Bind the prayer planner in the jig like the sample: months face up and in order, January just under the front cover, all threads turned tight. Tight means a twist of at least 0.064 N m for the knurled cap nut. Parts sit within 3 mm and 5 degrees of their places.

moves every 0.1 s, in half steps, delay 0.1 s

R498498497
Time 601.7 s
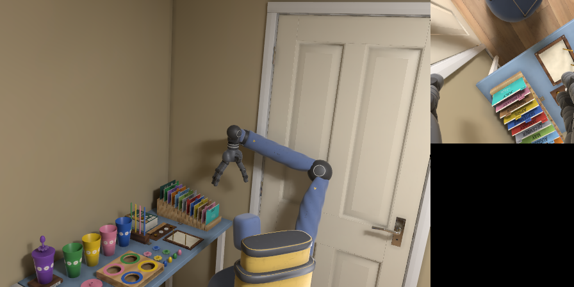C516 R530680719499600500408499462153t500408677i515590678m485590678e637651686

B498502503
B493507509
B485513518
B478520528
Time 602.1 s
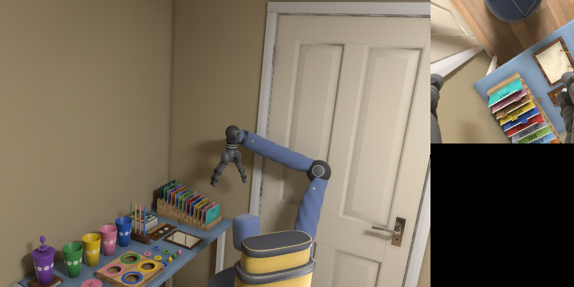C516 R527680716499600500408499460153t500408677i515590678m485590678e635651685

R499496494 B471526537
B465530544
B460534550
B455538555
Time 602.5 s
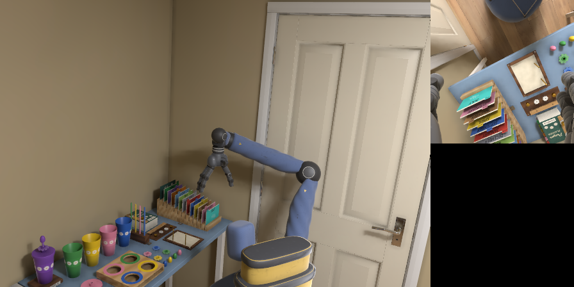C516 R508680693499600500414499449153t500408677i515590678m485590678e621651678

B452542560
B450543563
B449543563
B449543563
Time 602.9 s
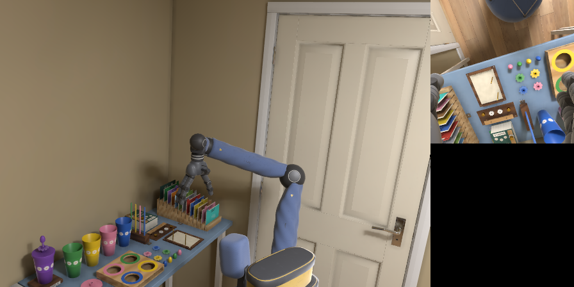C516 R484680655499600500425499434153t500408677i515590678m485590678e598651662

B450542561
B453540558
B456537554
B461534548
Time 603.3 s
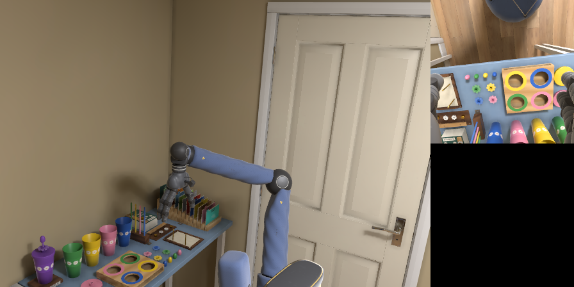C516 R468680614499600500438499422153t500408677i515590678m485590678e579651641

B467529541
B474523533
B481517524
B488511515
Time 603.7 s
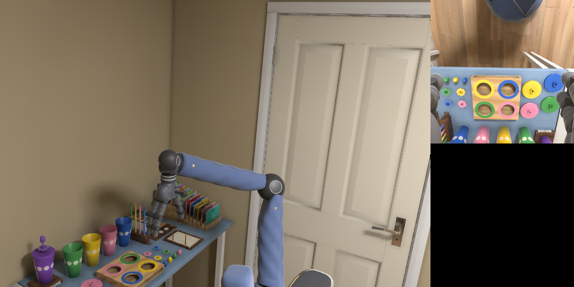C516 R462680589499600500447499415153t500408677i515590678m485590678e568651625

hold
hold
hold
hold
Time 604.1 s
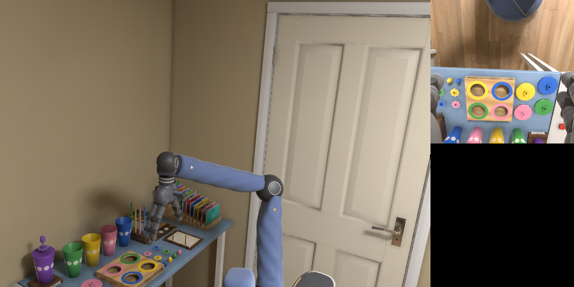C516 R461680583499600499449499414153t500408677i515590678m485590678e566651621

hold
R501496497
R502492499e500496504
R501486497e500488504
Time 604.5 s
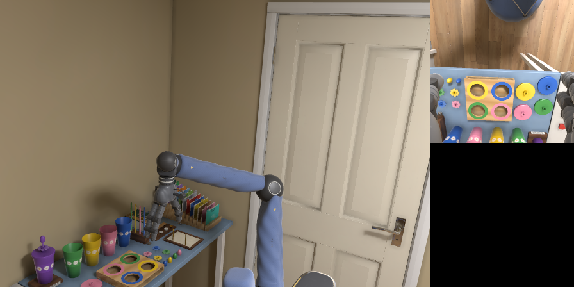C516 R461680583499600499449499414153t500408677i515590678m485590678e566651621

R500478496e499480503
R500472496e499476503
R501466497e500470504
R501460497e500464504
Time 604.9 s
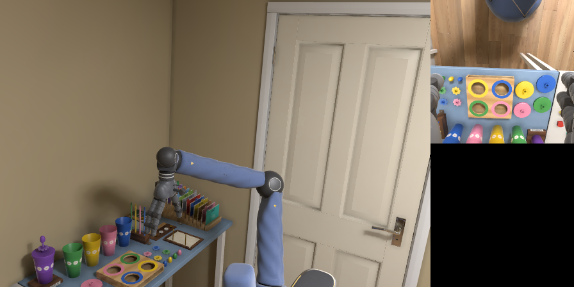C516 R461675583499600499449499414153t500408677i515590678m485590678e566647621

R501456497e500462504
R502450496e499464507
R501450497e499464507
R501456497e500462504
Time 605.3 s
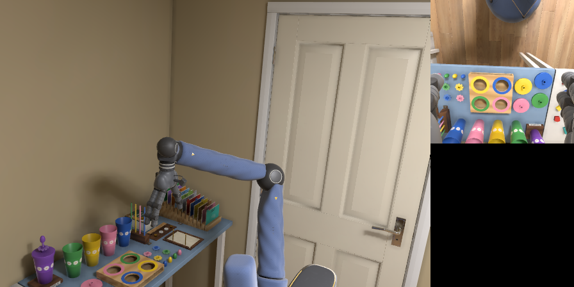C516 R461666583499600499449499414153t500408677i515590678m485590678e566639622

R500458496e499462503
R500460496e499462503
R501462497e500462504
R501460497e500462504
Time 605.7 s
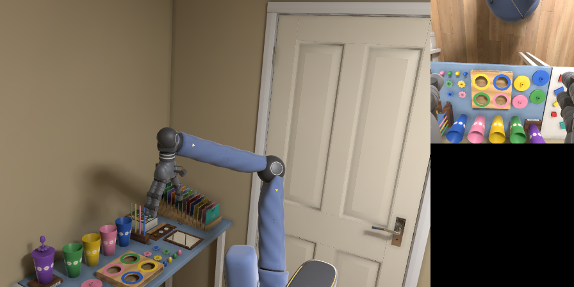C516 R461656583499600499449499414153t500408677i515590678m485590678e566630622

R502456496e500462504
R502458496e500460504
R501458497e499458503
R500456496e499458503
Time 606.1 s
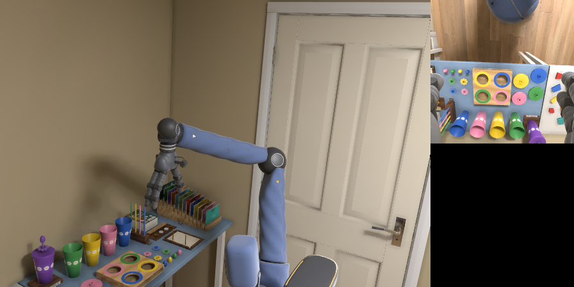C516 R461647583499600499449499414153t500408677i515590678m485590678e566621622

R500452496e500460504
R501456497e500462504
R501460497e500462504
R501460497e500462504
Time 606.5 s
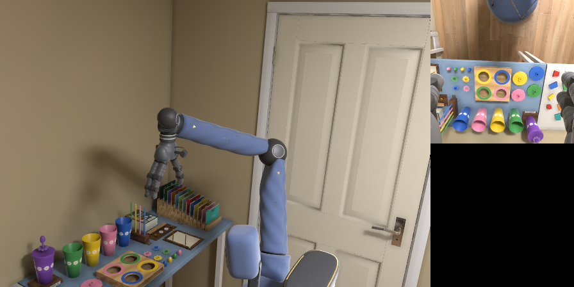C516 R461638583499600499449499414153t500408677i515590678m485590678e566612622

R502458495e501462502
R502458495e502462503
R501460497e500462504
R501456497e498462505
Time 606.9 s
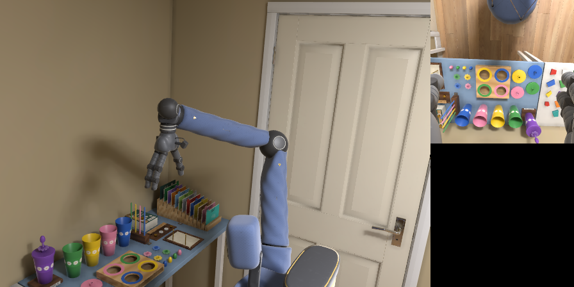C516 R461629583499600499449499414153t500408677i515590678m485590678e566603622

R501456497e500462504
R502458496e500462504
R502460495e499460503
R500458496e499460503
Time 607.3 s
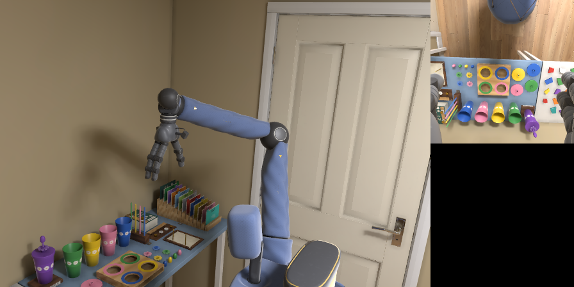C516 R461621583499600499449499414153t500408677i515590678m485590678e566594622

R500456496e500462504
R501458497e500462504
R501458497e500462504
R502458496e500462504
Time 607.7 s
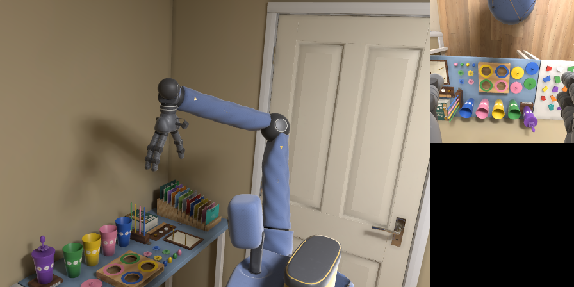C516 R461611583499600499449499414153t500408677i515590678m485590678e566585622

R502458495e500462504
R500458496e500462504
R501460497e500462504
R501460497e500462504
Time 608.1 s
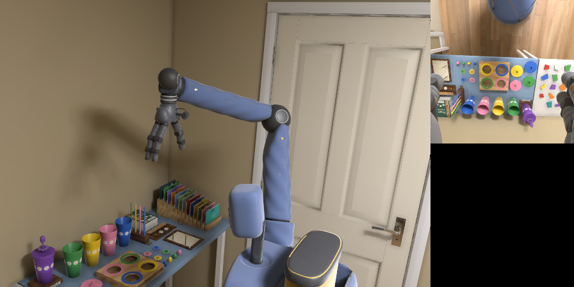C516 R461603583499600499449499414153t500408677i515590678m485590678e566576622

R502458496e500462504
R502456495e500462504
R502456495e500462504
R500458496e500462504
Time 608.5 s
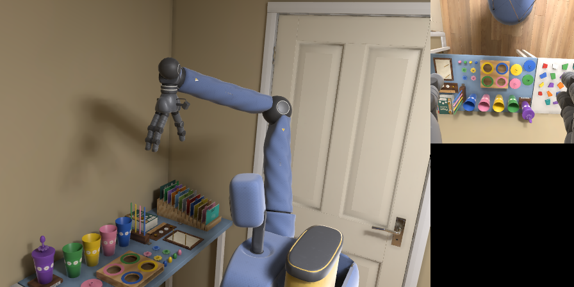C516 R461594583499600499449499414153t500408677i515590678m485590678e566567622

R501460497e499462503
R501466497e501462502
R502470495e501460502
R502476495e501470502
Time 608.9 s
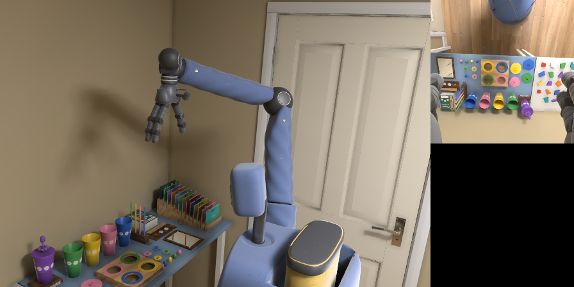C516 R461586583499600499449499414153t500408677i515590678m485590678e566558621

R500482496e499484503
R501490497
hold
hold
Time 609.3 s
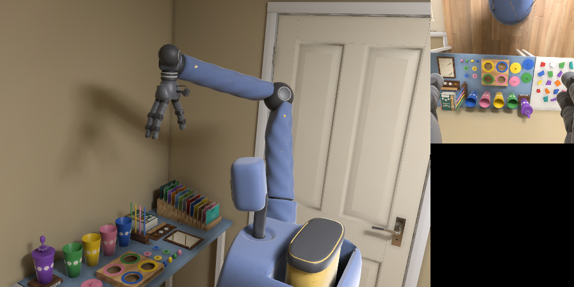C516 R461583583499600499449499414153t500408677i515590678m485590678e566553621

hold
hold
R502494495
R500490496e500494504
R501486497e500488504
